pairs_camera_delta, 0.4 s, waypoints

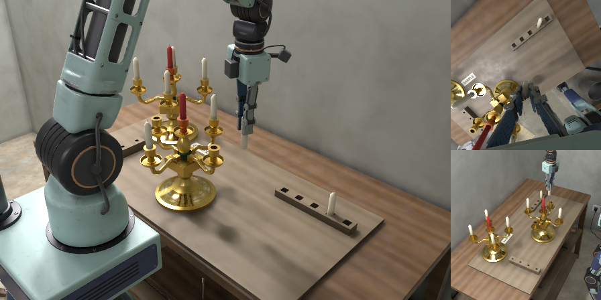R 46 -62 1127, -3 85 53, 43 49 -76, 15. Base. Camera 1613, 1 -86 -51

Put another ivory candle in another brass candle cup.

position x=-68 y=-17 z=+4 rotation rx=-0.1 ry=-4.6 rz=-1.9 grip=-8 | base forward=+0 left=+0 turn_left=+0.0
